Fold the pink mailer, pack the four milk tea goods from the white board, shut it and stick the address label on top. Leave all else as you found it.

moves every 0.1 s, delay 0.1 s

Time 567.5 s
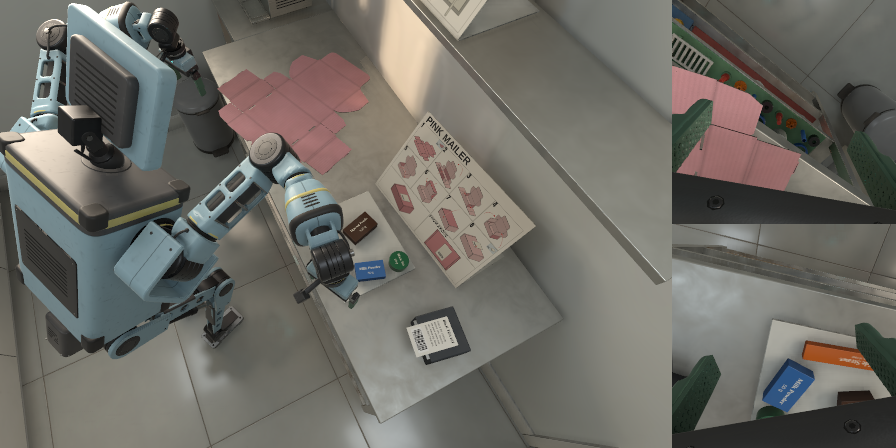C564 R502728313500600500421500561110e469684380 L384732488500600500421500562110e308687484

hold
B501501499
B503504497
B505508494
B508511491
B511515488
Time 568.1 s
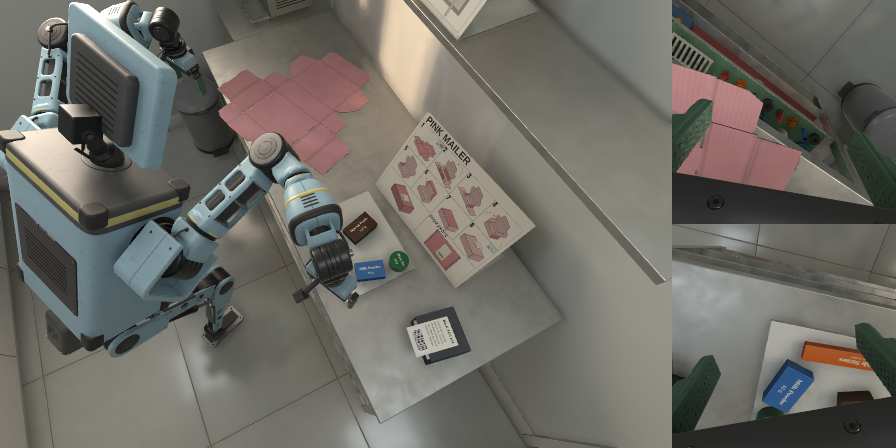C564 R501728313500600501422500562110e468684381 L385732489499600500422500563110e309686486

B514519485
B516522483
B518524481
B520527479
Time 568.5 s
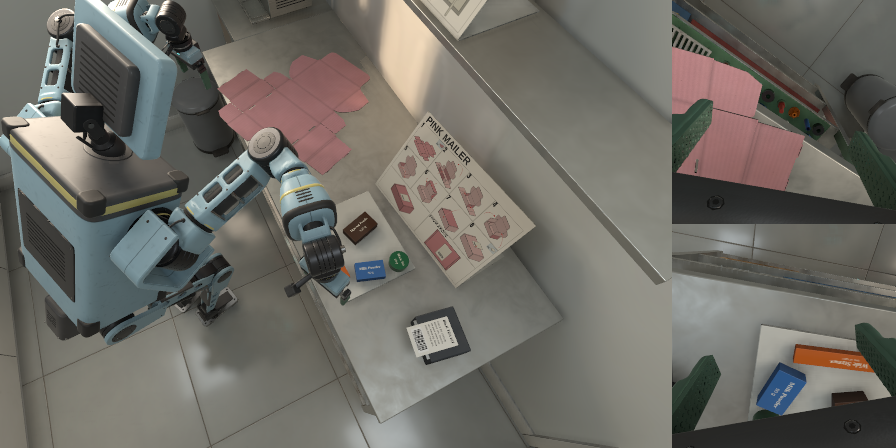C564 R496728316500600500425500566110e467684387 L389732498500600500425500566110e313686501

B522530476
B523532474
B524533473
B526535472
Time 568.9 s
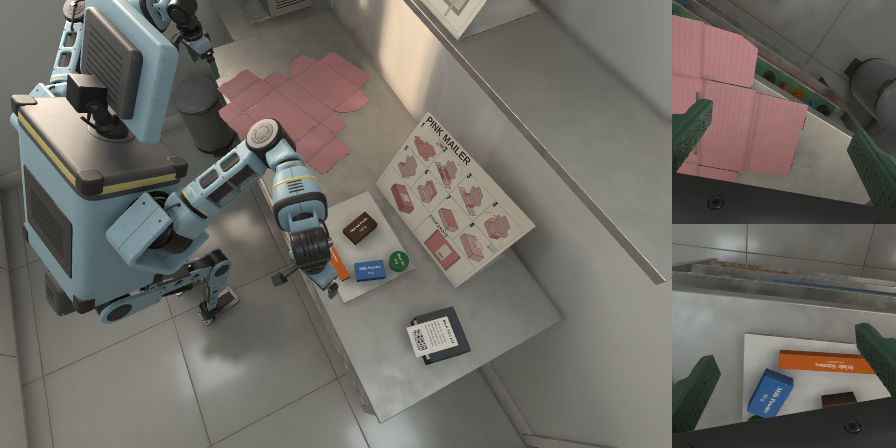C564 R489728321500600500430500571110e465684394 L396732511499600500431500572110e321686520

B527536471
B528537471
B528537470
B528537470
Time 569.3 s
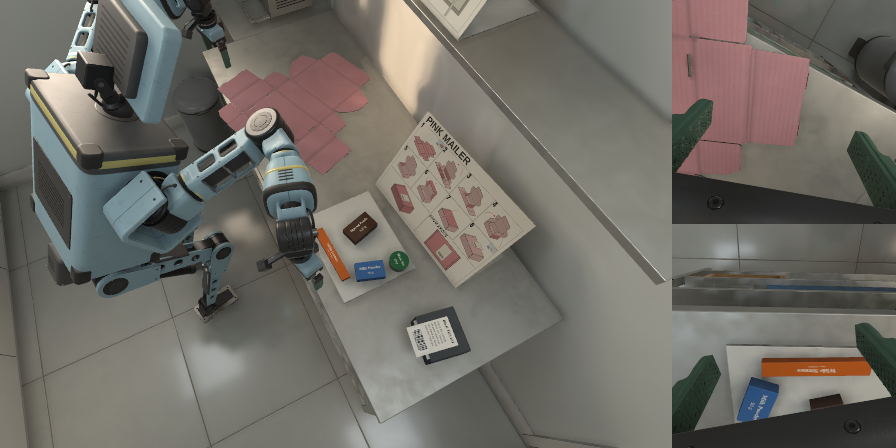C564 R482728328500600500437500577110e464684403 L405732525499600500437500578110e332686541

B527537470
B527536471
B526536472
B525534473
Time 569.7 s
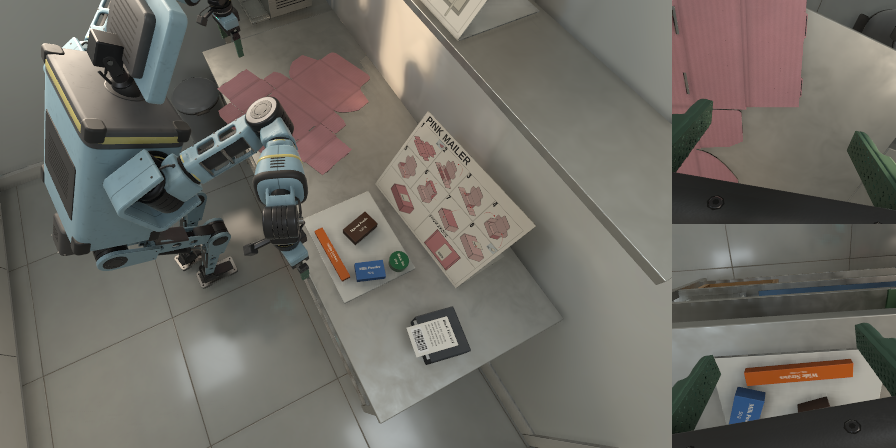C564 R474728336500600500444500583110e463684412 L416732539499600500445500583110e344686561

B524532475
B522530476
B519527478
B518524480
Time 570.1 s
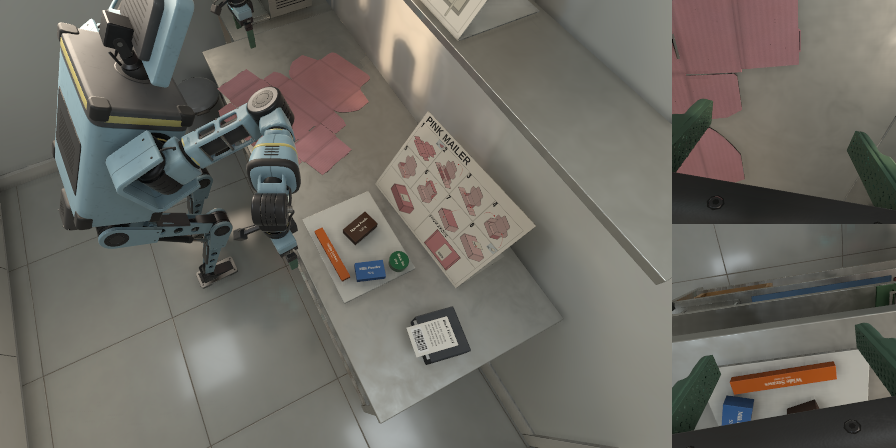C564 R469728343500600500450500587110e464684419 L426732550499600500451500587110e356686577

B516521483
B513518486
B510515488
B508511491
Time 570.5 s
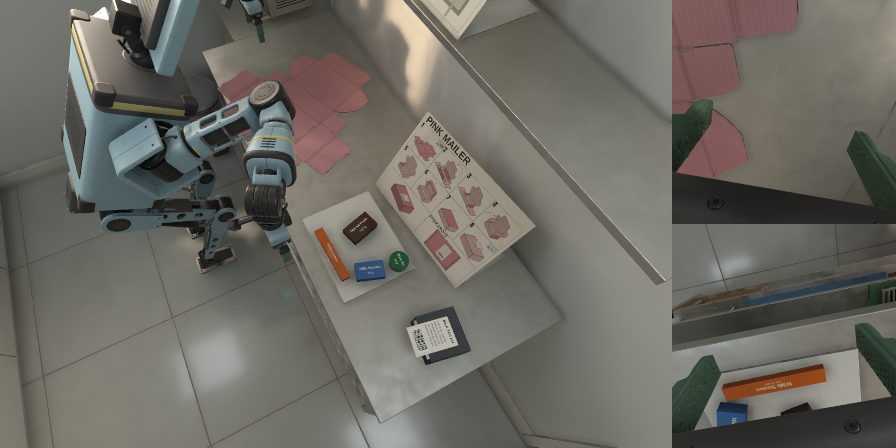C564 R466728347500600500455500589110e464684423 L434732556499600500456500590110e364686586

B506507494
B503504497
hold
hold
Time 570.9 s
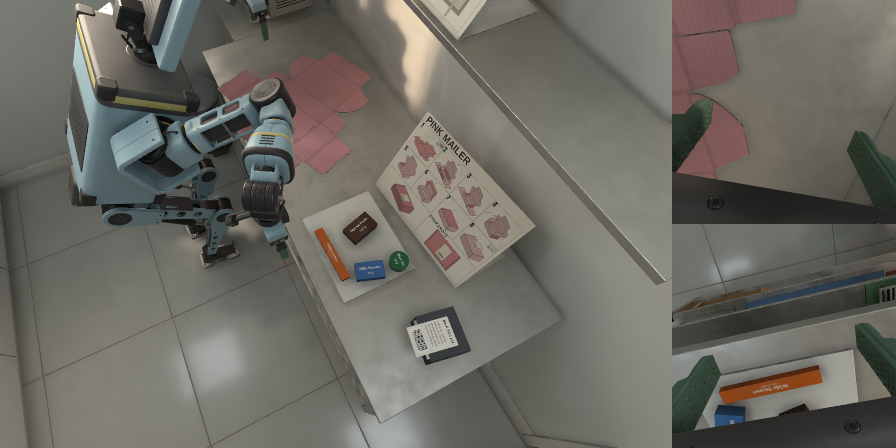C564 R465728349500600500456500590110e464684424 L436732558499600500457500590110e366687588

hold
hold
hold
hold
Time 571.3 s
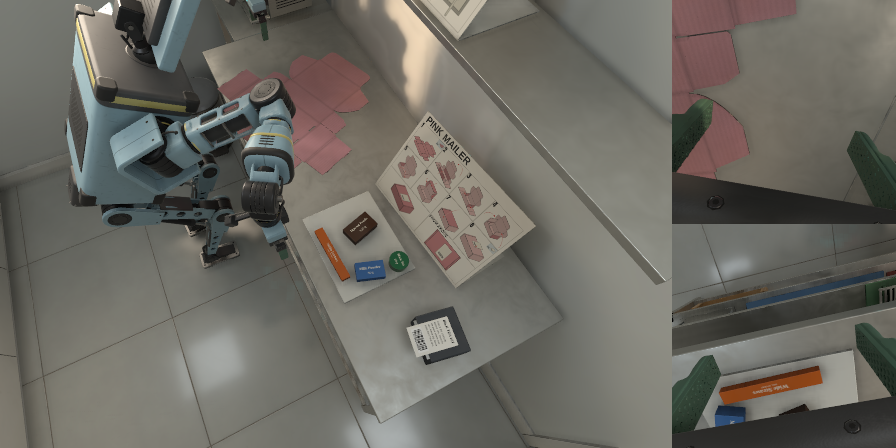C564 R465728349500600500456500590110e464684424 L436732558499600500457500590110e366686588

hold
R500498500 L500498500
R500494500e501501499 L500493500e502505501
R500488500e502500498 L500487500e503506501
R500483500e501494497 L500483500e503501500
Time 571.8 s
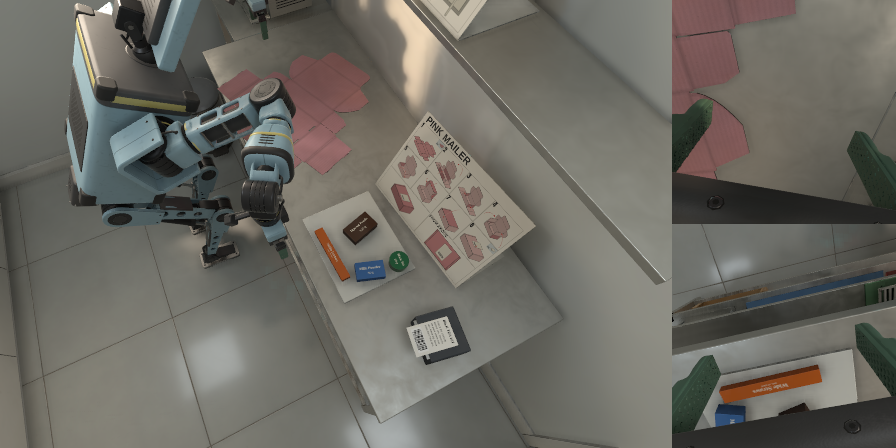C564 R464726349500600500456500590110e465684424 L436729558499600500457500590110e367688589

R499478500e500489497 L500478500e503495499
R499474500e499485497 L500474500e503491498
R500474500500500499500e498483497 L500473499e503489497
R500478500e498484497 L500478499500500499500e502489498
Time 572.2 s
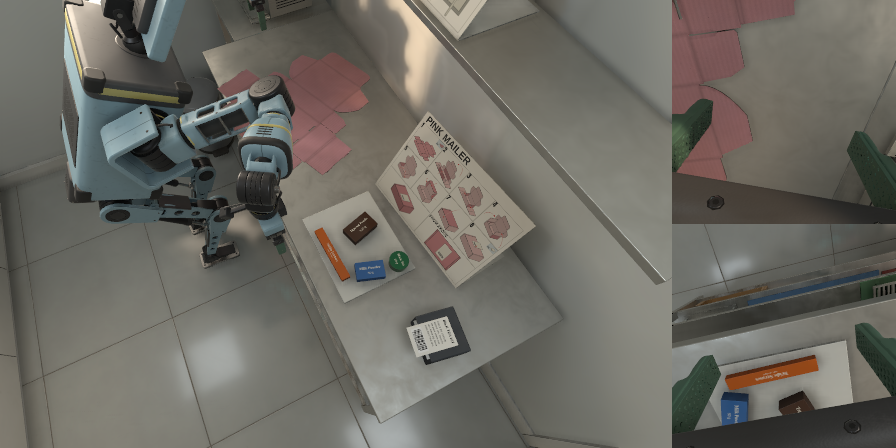C564 R464715349501600500456500590110e464678423 L436719558500600500457500590110e368684588

R500481500e499485498 L500481500e501489498
R500480500e498483498 L500479501e501486498
R500479500e498482498 L500479500e502485497
R500477500e497480498 L500477500e503484496
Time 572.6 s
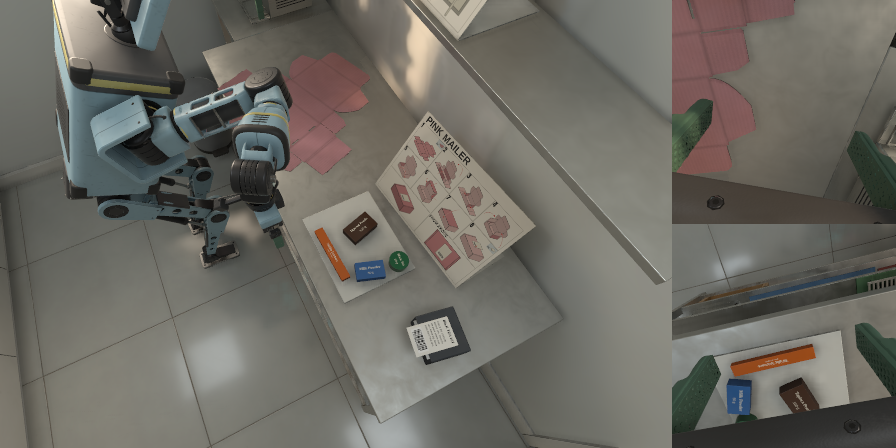C564 R464706349501600500456500590110e463671422 L436709558501600500457500590110e369678587

R500477500e497480498 L500477500e502484496
R500479500501500500500e497480498 L500478500e500483496
R500479500e497480498 L500479500e500483496
R500477500e496479499 L500477500e500484496
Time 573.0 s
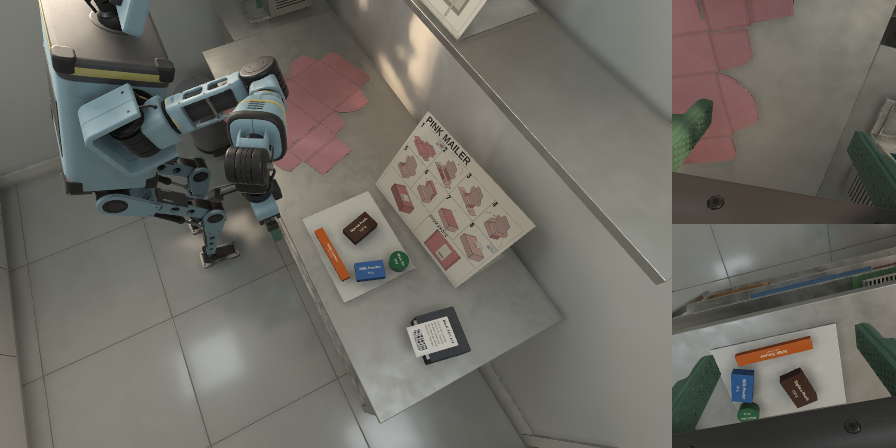C564 R464696349501600501456500590110e462662422 L436699558501600500457500590110e369671585

R500478500e495480500 L499478500e501484495
R500480500e495481500 L500480500e500484495
R500480500e494482500 L500481500e501485494
R500484500e494484501 L500485500e500487494
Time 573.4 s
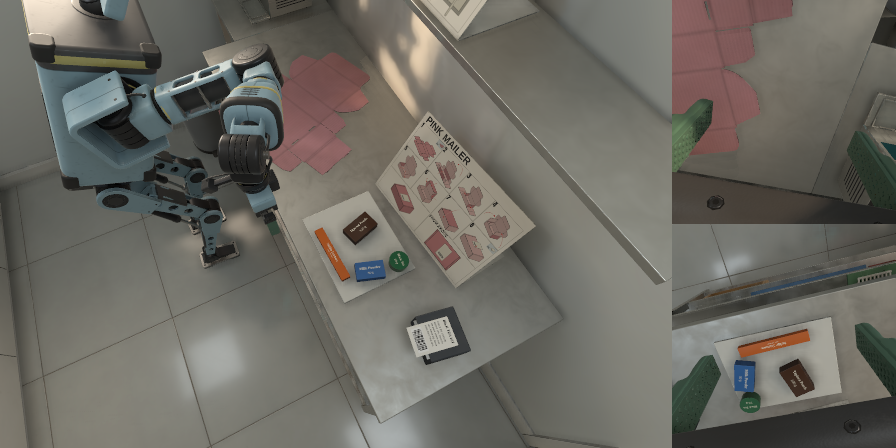C564 R464686349501600501456500590110e460653421 L436689558501600500457500590110e369664583

R501490500e494489501 L500492500500500501500e500492494
R501497500499500501500 L501500500e502502495
L501502500e502505498
hold
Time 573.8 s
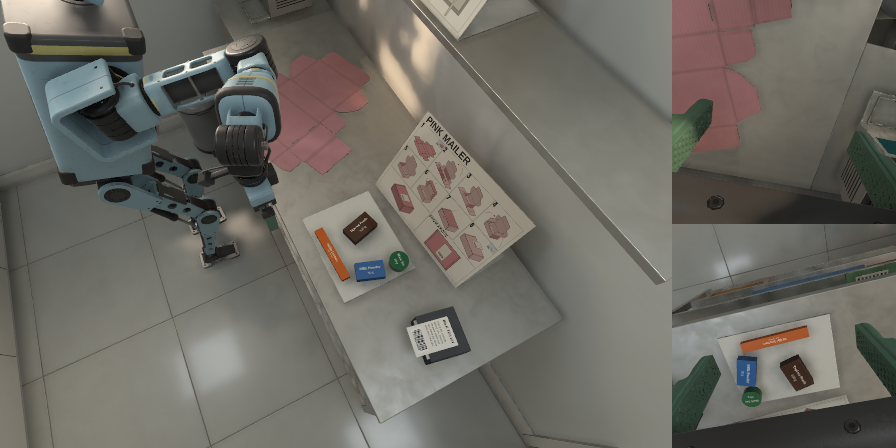C564 R465683349500600500456500590110e458651422 L436687558499600500457500590110e370664581

R500498500
hold
hold
hold
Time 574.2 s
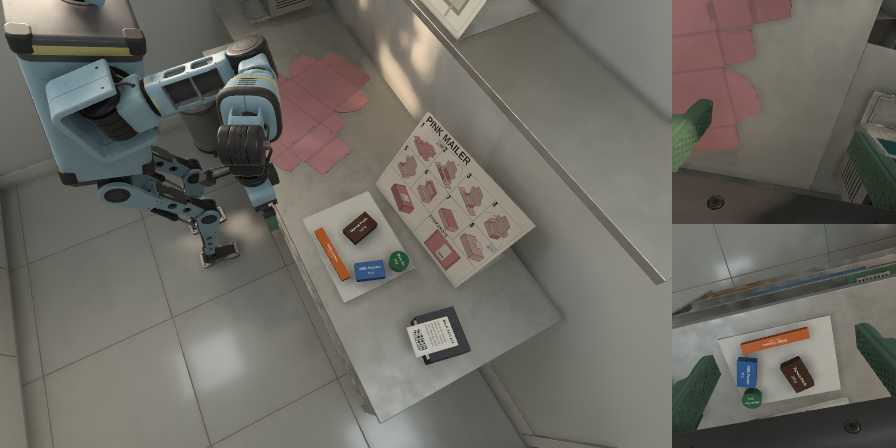C564 R465683349500600500456500590110e458651422 L436687558500600500457500590110e370663581

L501500500500501499500
L503501499499502498500
L505503498499502497500
L507504497499503496500
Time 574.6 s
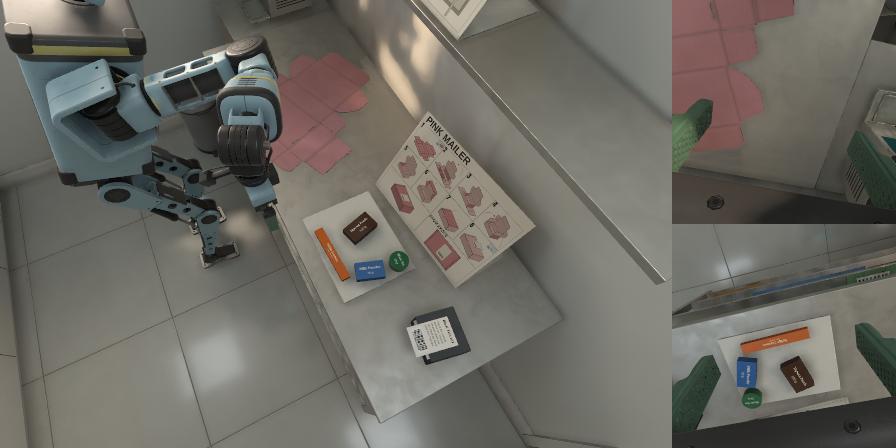C564 R465683349500600500456500590110e458651422 L437688558502600499459502591110e369664581

L509505496499504495500
L511506496498505494500
L513507495498505493500
L514507494498506492500
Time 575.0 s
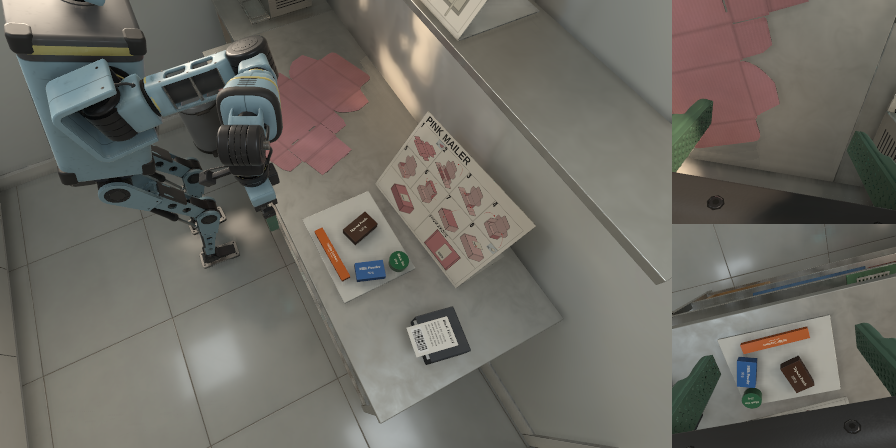C564 R465683349500600500456500590110e458651422 L442691556511599496466507594110e369667581

L516507493498508490500
L518508492498509489500e496506502
L519507491499509488500
L520507491499509487500
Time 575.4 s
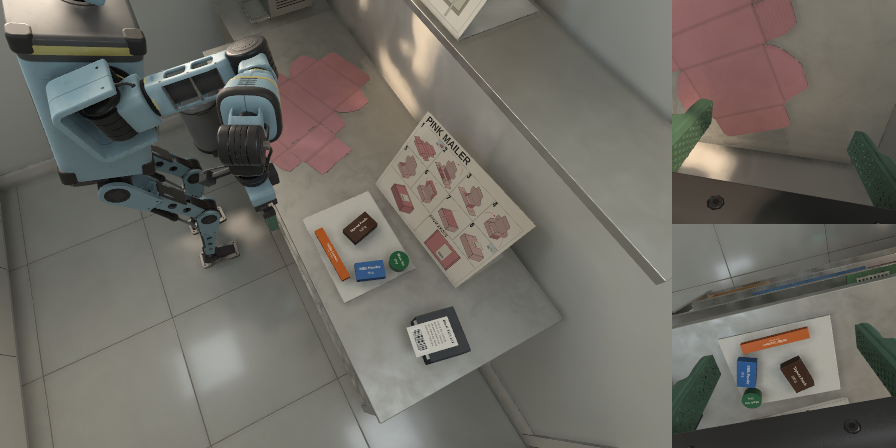C564 R465683349500600500456500590110e458651422 L449694552525596491480514597110e368670581

L521506490499510485500
L522505490499511484500
L522503489500512483500
L522501488501512481500e494511501
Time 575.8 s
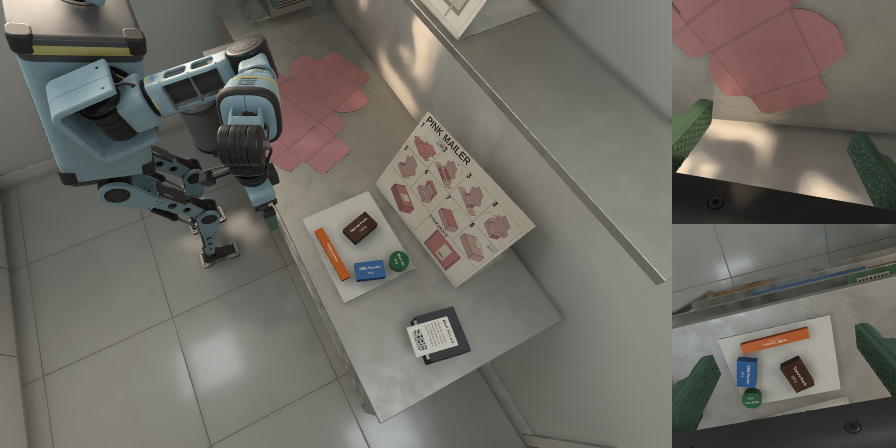C564 R465683349500600500456500590110e458651422 L459696547545588484501518598110e367676581

L521499487501513480500e493510502
L521497486502513479500e493512501
L520498486504513479500e494514500
L520498487508514478500e494512500
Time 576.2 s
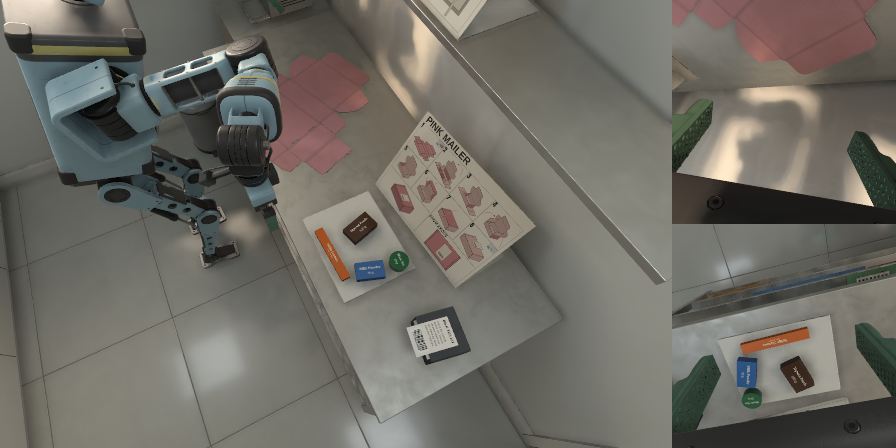C564 R465683349500600500456500590110e458650422 L468695541566571476525510596110e364680582

L519506488515517478500e496510500
L518514488523519478500e498506499
L516521488529520479500e500504499
L513524486532522479500e501502499
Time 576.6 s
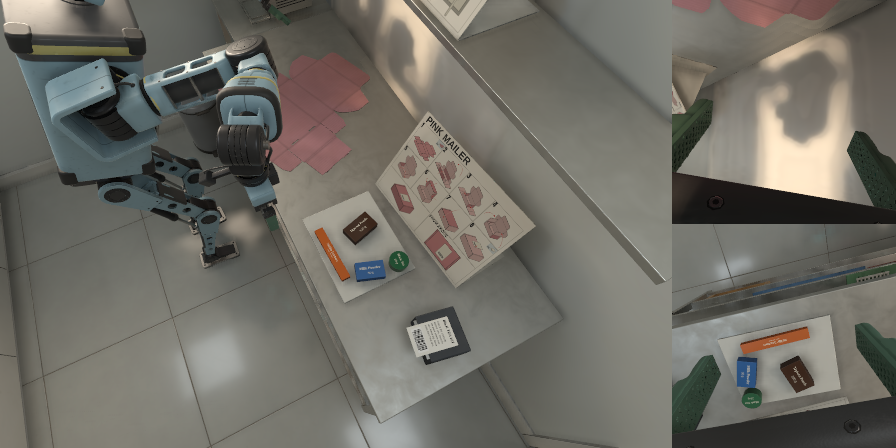C564 R465683349500600500456500590110e458650422 L476701536580555475548468582110e364683581

L510525483534523479500e501502499
L508517482536524476500e502500499
L508506482536524474500e503498499
L508493484535521473500e504496499
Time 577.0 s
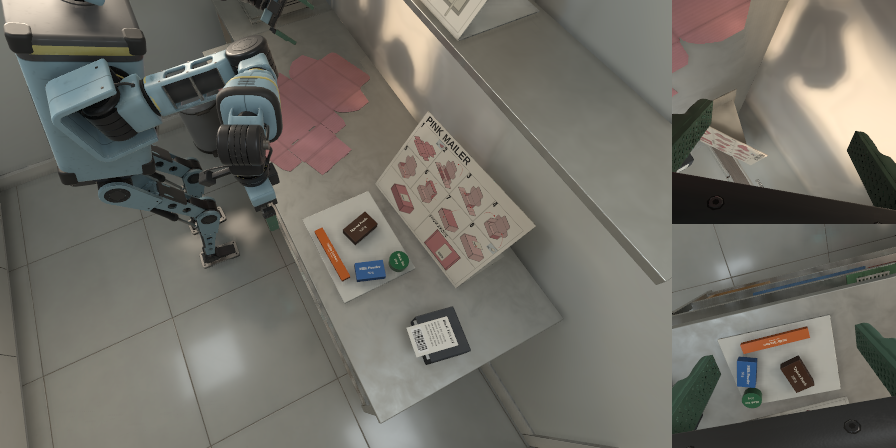C564 R465683349500600500456500590110e458651422 L480709528587539470548418531110e365684581

L507486482533520472500e505494499
L503487479532520473500e505493499
L498490475533521474500e505493499
L492495472534523476500e505493498
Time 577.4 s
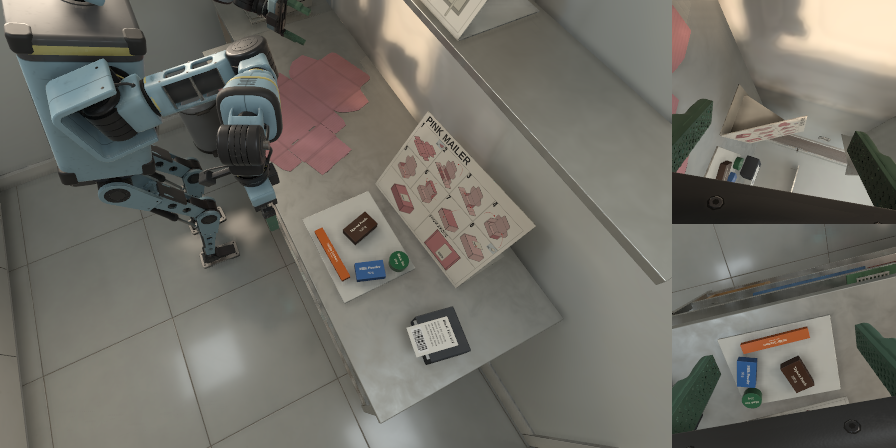C564 R465683349500600500456500590110e458651422 L481703519588521457510404475110e367680580

L487503471534524476500
L483507471534525476500
L479516472533526479500e506491499
L475518474532528480500e505492499
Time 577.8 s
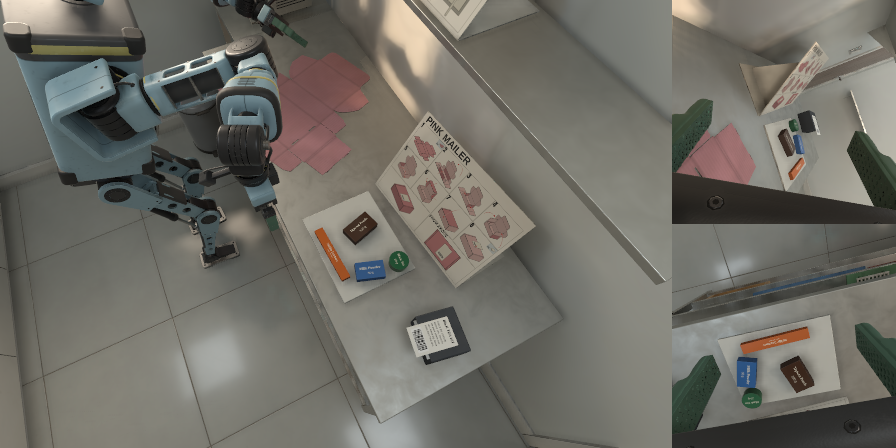C564 R465683349500600500456500590110e458650422 L475706507576519438467428439110e368678580

L470519475530529480500e503495499
L466511475526530479500e501497500
L463504476522531480500e500500500
L462502481521531481500e499502501
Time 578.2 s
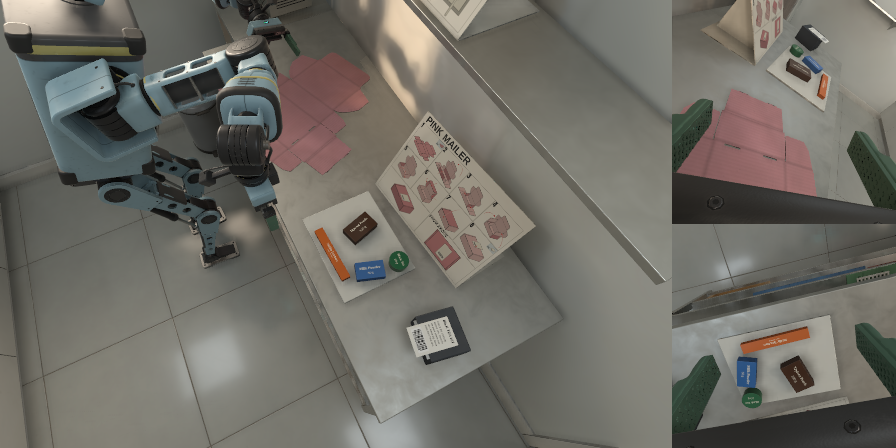C564 R465683349500600500456500590110e458651422 L459712495547531417419478446110e370676580

L463504487521530482500e498503501
L465509494521528483500e498504500
L469511501521527484500e498502500
L473515508521525486500e498503500
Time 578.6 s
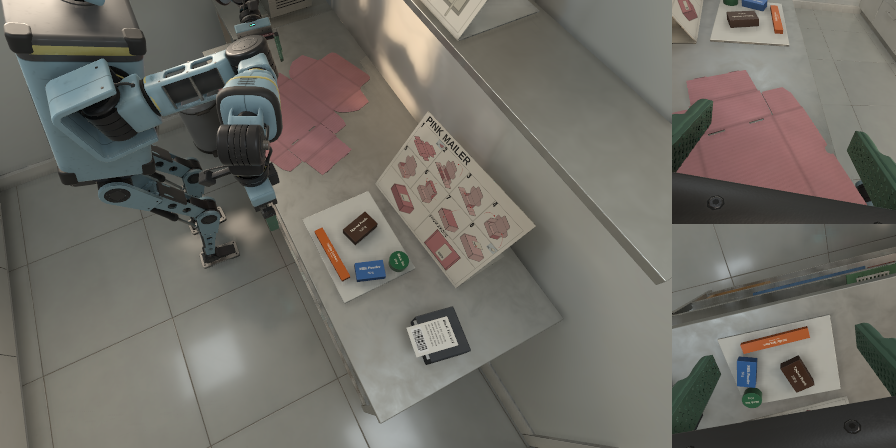C564 R465683349500600500456500590110e458650422 L444715492520549415402515485110e368677580

L477517514522523487500e498503501
L481516520522521488500e498502501
L485516524523519489500e498503501
L490514527522517490500e498502501
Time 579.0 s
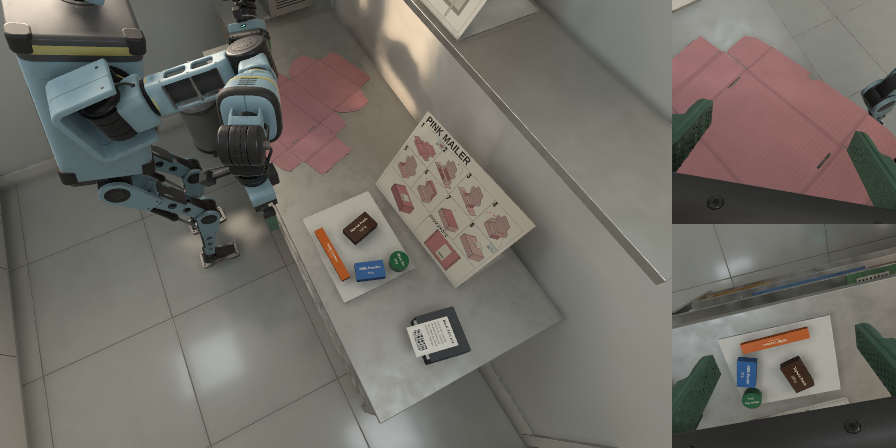C564 R465683349500600500456500590110e458650422 L435723501506573432409531525110e367679580

L493513529522515491500e499502500
L496510531522513492500e499501500
L497507532520511494500e499501500
L499505532520510495500e499502500
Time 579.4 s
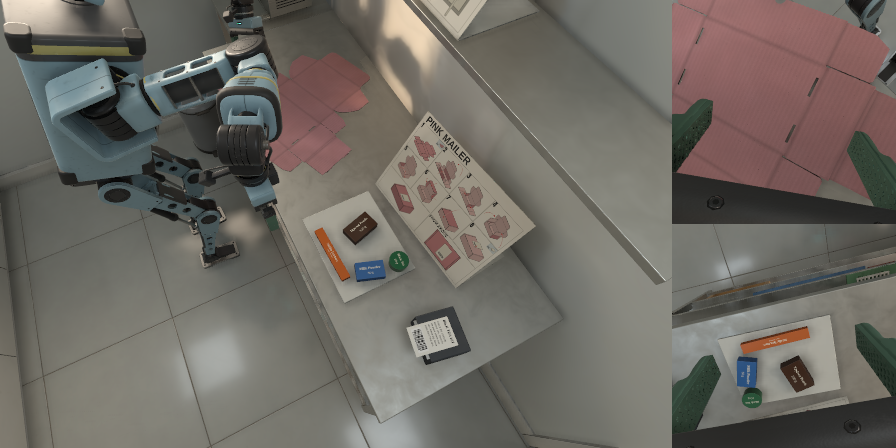C564 R465683349500600500456500590110e458650422 L433727514505590457421529553110e366680581

L500502532519508495500e499502500
L501500530518507496500e499502501
L501498529516505496500e499501501
L502497527515504497500e499501500
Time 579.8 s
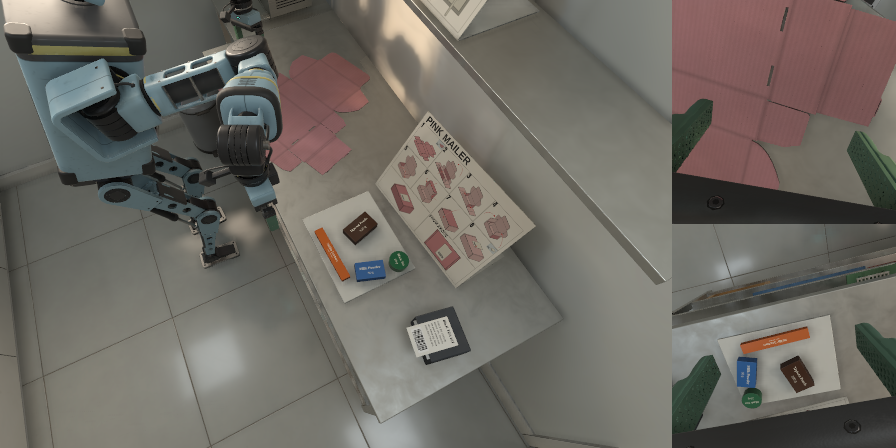C564 R465683349500600500456500590110e458651422 L433728528508598482429518568110e366681581

L502495525514503498500e499501500
L501496522512503498500e500501500
L500496519511502498500e499501500
L500495517510501499500e499500500
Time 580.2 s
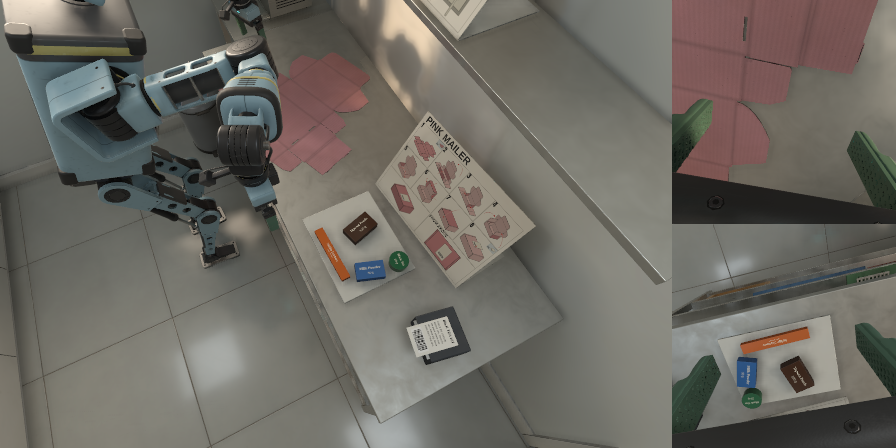C564 R465683349500600500456500590110e458651422 L434725538511599501432507573110e365681581

L500495514508501499500
L500497512506501500500e500501500
L501497509504500500500e500502500
L500498505503500500500e500502500
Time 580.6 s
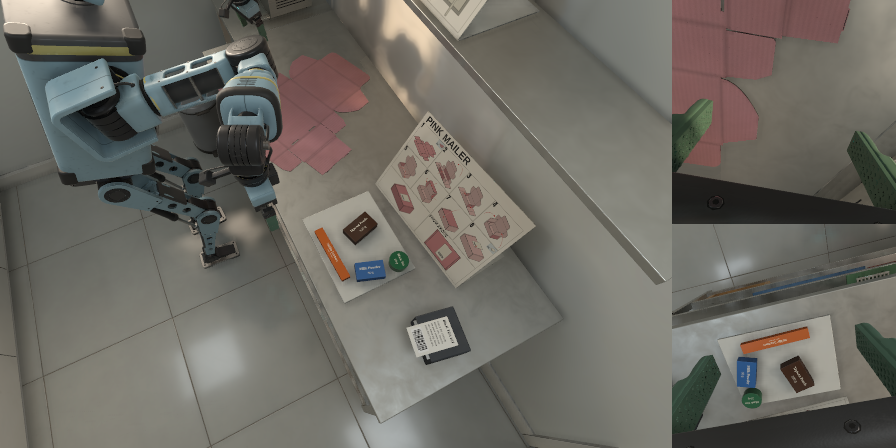C564 R465683349500600500456500590110e458651422 L434724543511599510433500575110e365681581

L500498503
hold
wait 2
R499500500
R498500498499499501500
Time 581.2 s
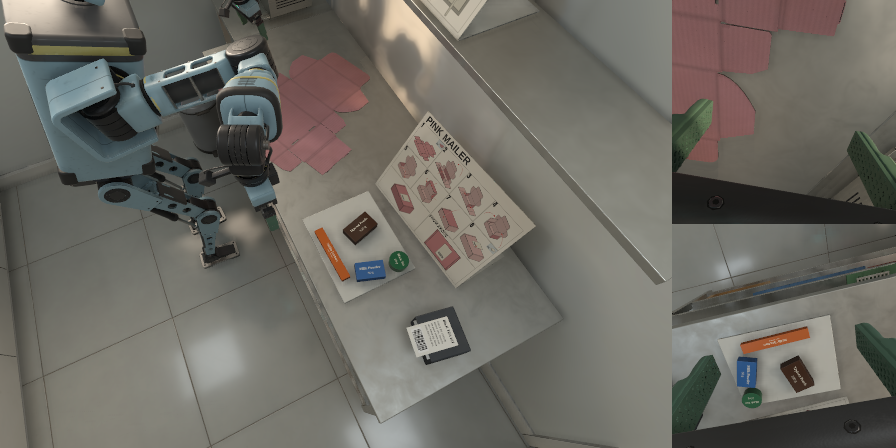C564 R465683349500600500456500590110e458651422 L434723544512599511433499575110e365681581

R496499496498499503500
R494498494496499505500e502509498
R491497491495498506500e502511498
R489497489494497507500e502512497
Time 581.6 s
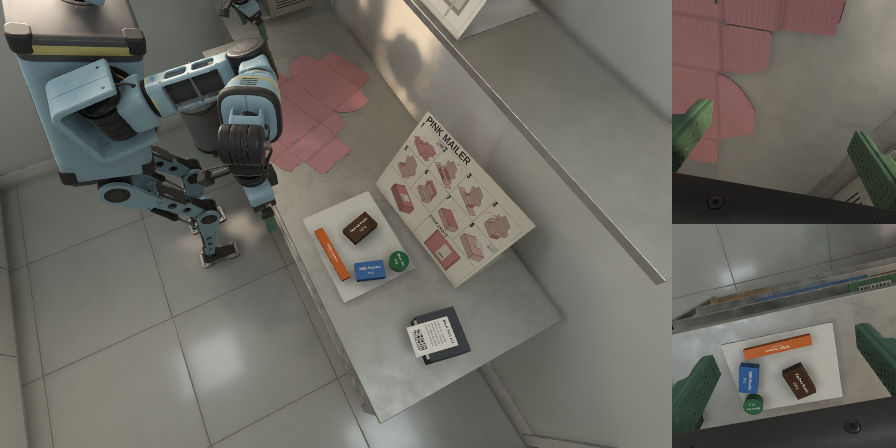C564 R462682347495600496455501589110e459654421 L434723544512599511433499575110e365681581

R487495488493497509500e502513497
R485493487492497512500e503518495
R483490486491496514500e503521494
R482487485490496515500e502522494
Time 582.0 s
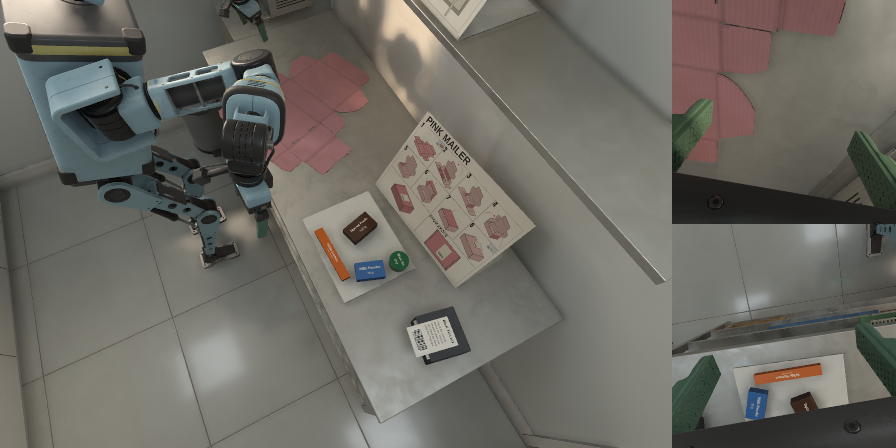C564 R456680341480597484450504586110e460661418 L434723544512599511433499575110e365681581

R480484486489496517500e501524493
R480480487488495519500e501526492
R480476489488495522500e500529491
R481472492488497524500e499530488
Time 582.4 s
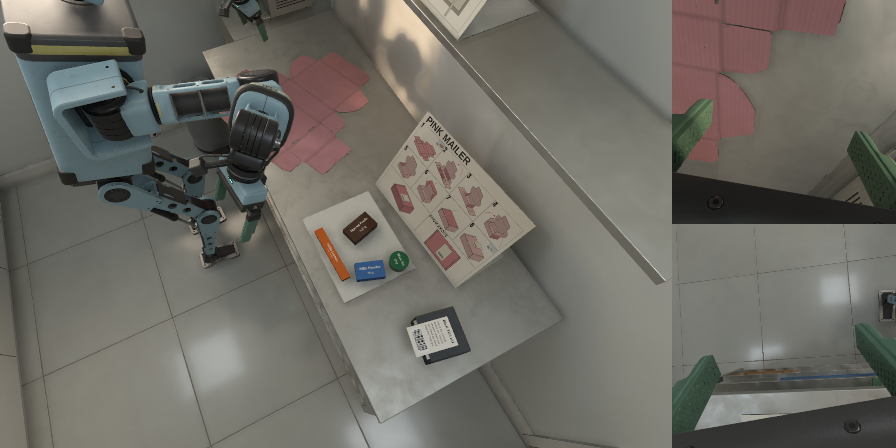C564 R448672335458584466443504582110e460672415 L434724544511599511433499575110e365681581

R483467495488498525500e497530487
R485464500488498527500e496533486
R488461506487499530500e494534485
R493459513487501531500e492536484
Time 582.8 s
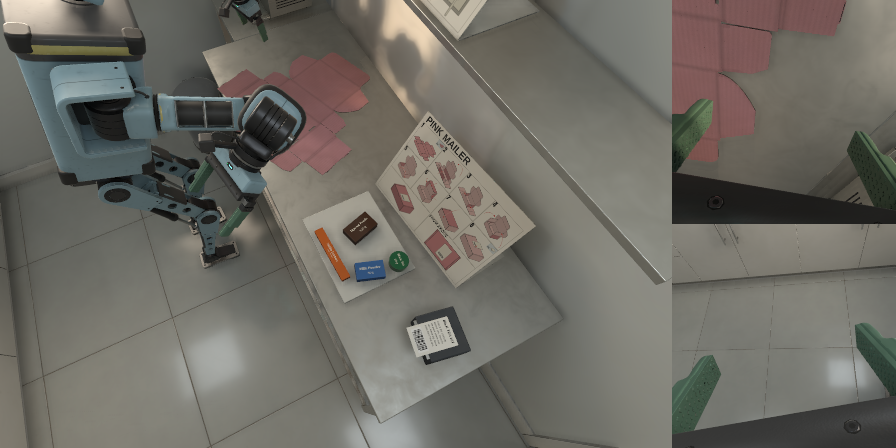C564 R440657334431554452440495580110e458686409 L434723544512599511433499575110e365681581

R499458521487503532500e490535482
R505459529487505533500e488535481
R510462538486507533500e485535480
R516467547486509533500e483535478
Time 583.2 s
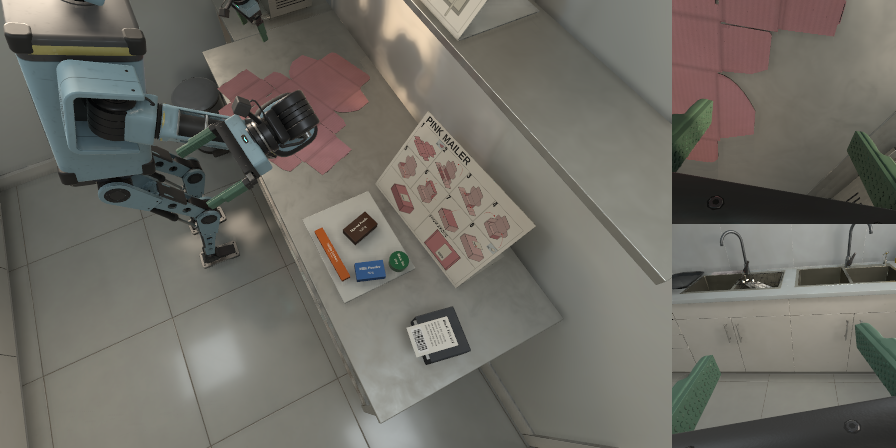C564 R441639345414505450450484585110e453701401 L434723544512599511433499575110e365681581

R523476556485512533500e480534476
R528486564483515532500e478533475
R531499572481517530500e475531473
R532513582478519527500e475528473
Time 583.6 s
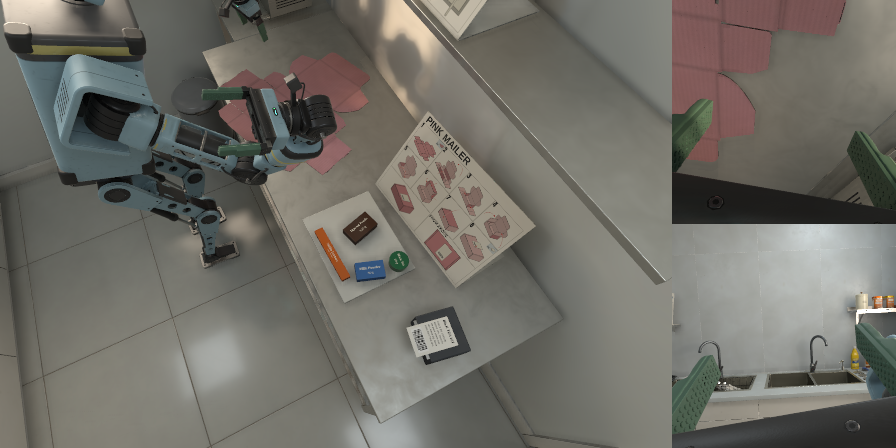C564 R451630371416453471475487596110e444715391 L434723544512599511433499575110e365681581

R525524589477521518500e480519479
R515531588476519506500e490509488
R506535583476517497500e497502493 L500500500
R498538580478517491500e501498494
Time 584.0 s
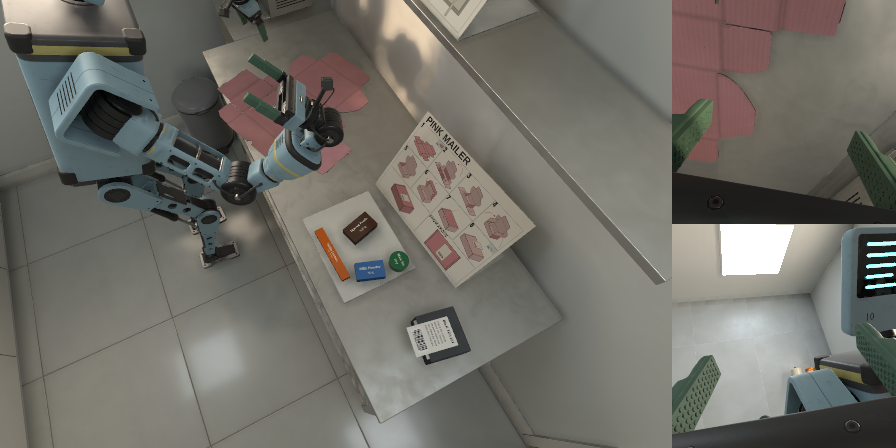C564 R460641409426435514503517598110e438720385 L434723544512599511433499575110e365681581

R488535573483518482500e506492492
R480529564489519472500e512484490
R477526553495517465500e514480488
R479528543499514462500e515478487
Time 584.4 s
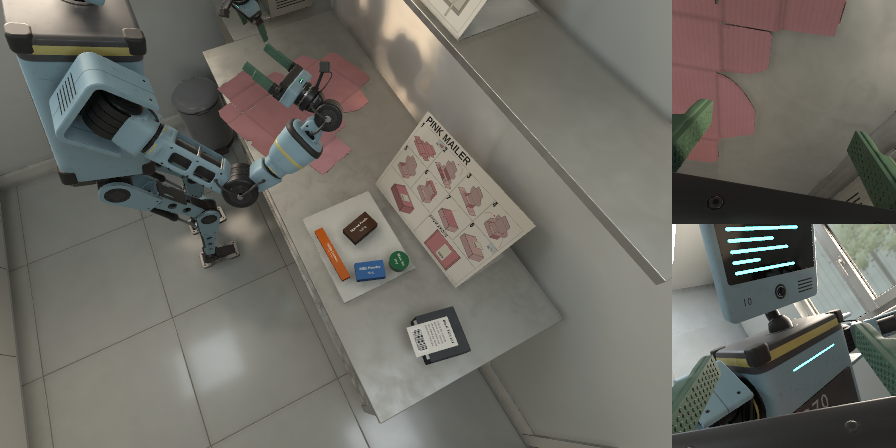C564 R455656439418465546537530588110e442715381 L434723544512599511433499575110e365681581

R483533535500511461500e513478486
R488535528501507461500e512478486
R493538521502503460500e511478487
R497540515502500460500e510479487
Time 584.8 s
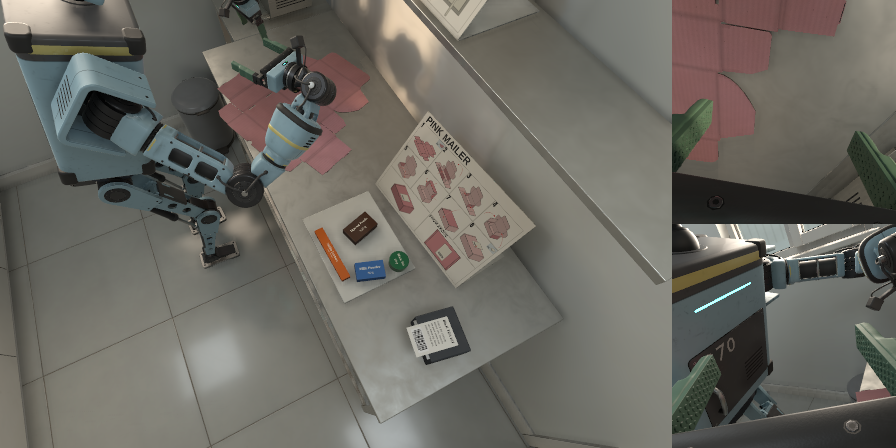C564 R448671453419512557557500582110e447706376 L434723544512599511433499575110e365681581

R501539509501497461500e508479487
R505539504501495462500e507480487
R509536499501492464500e505481487
R512535495499490466500e504482488
